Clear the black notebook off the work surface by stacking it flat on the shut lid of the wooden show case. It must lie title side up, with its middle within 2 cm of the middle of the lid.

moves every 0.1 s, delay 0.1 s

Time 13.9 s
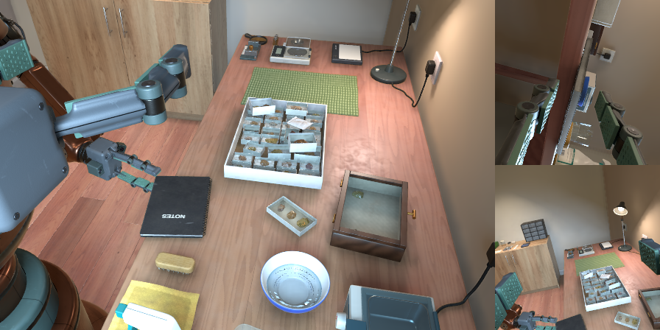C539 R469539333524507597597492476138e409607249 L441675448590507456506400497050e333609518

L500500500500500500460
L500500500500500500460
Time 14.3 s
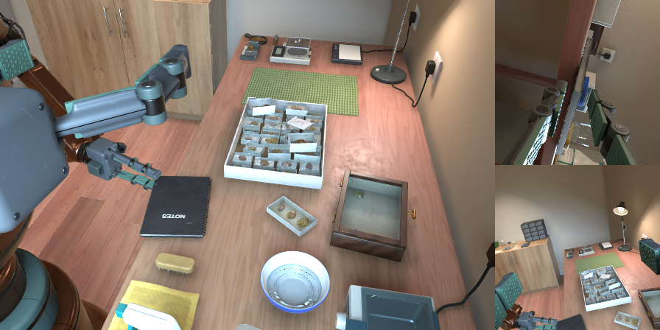C539 R469539333524507597597492476138e409608249 L441675448590507456506400497026e333609518

hold
L500499500
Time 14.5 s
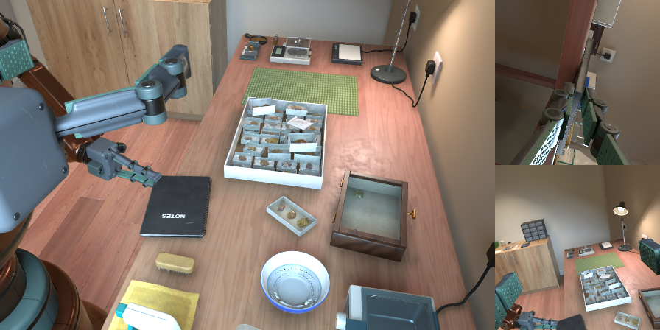C539 R469539333524507597597492476138e409608249 L441675448590507456506400497012e334610518

hold
hold
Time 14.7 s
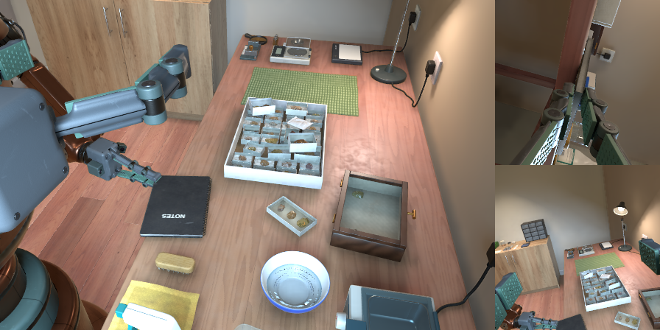C539 R469539333524507597597492476138e409608249 L441675448590507456506400497012e334610518

hold
hold
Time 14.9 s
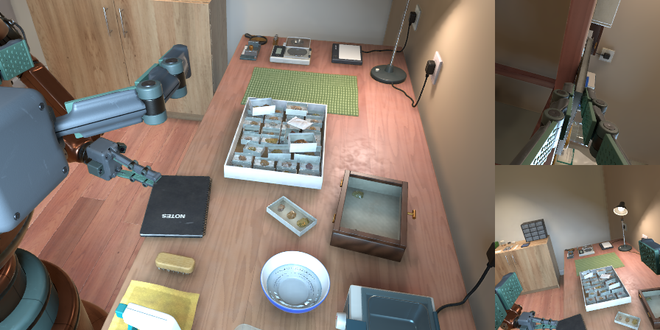C539 R469539333524507597597492476138e409608249 L441675448590507456506400497012e334610518

hold
hold
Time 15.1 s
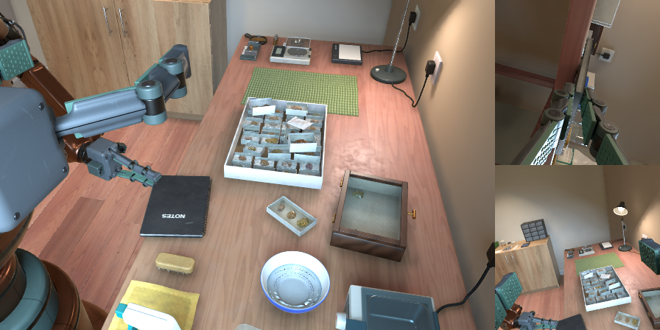C539 R469539333524507597597492476138e409608249 L441675448590506456506400497012e334610518

L500496500
L500491500
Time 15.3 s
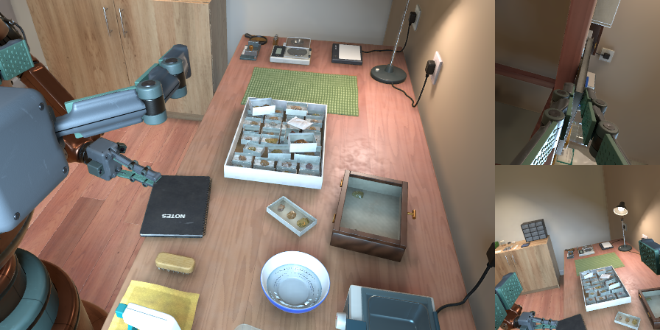C539 R469539333524507597597492476138e409608249 L441675448590507456506400497011e334610518

L500482500
L501472500500500500500
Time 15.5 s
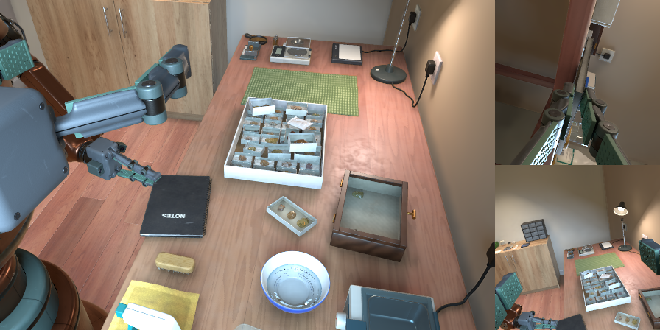C539 R469539333524507597597492476138e409608249 L441674448590507456507400497011e333609518

L504462499
L508455496
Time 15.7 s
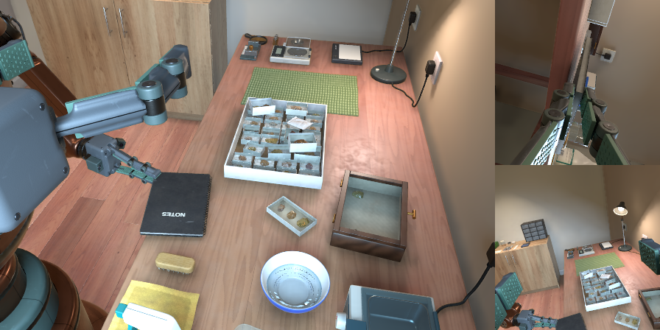C539 R469539333524507597597492476138e409608249 L441671448590509456508400495011e332606519

L510455495
L511460494
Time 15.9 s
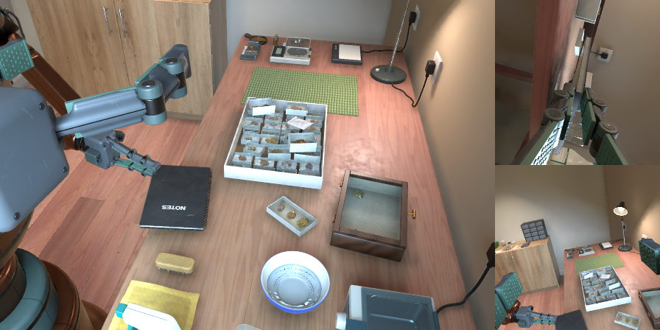C539 R469539333524507597597492476138e409608249 L442664447589510456508400495011e331603521

L509470495
L507479497
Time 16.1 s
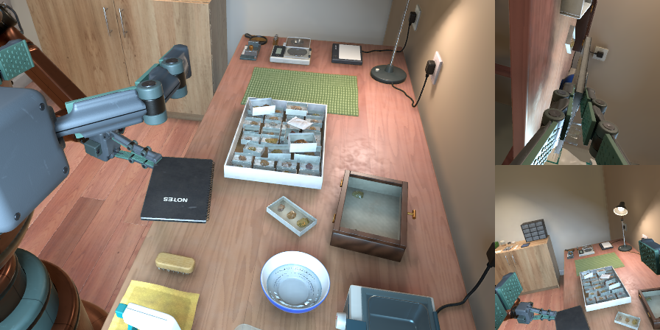C539 R469539333524507597597492476138e409608249 L444657446589510456508400495011e330600522

hold
hold
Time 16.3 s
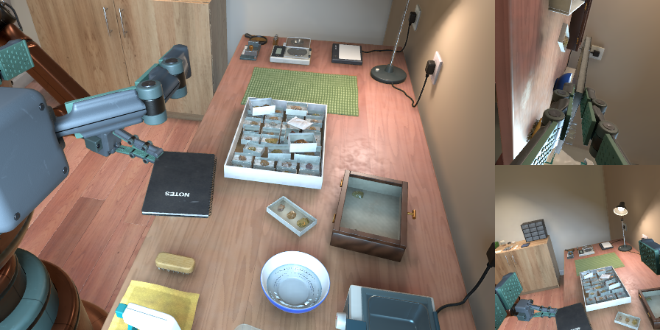C539 R469539333524507597597492476138e409608249 L445653446589509456508400495011e330599522

L500497499499500499500
hold
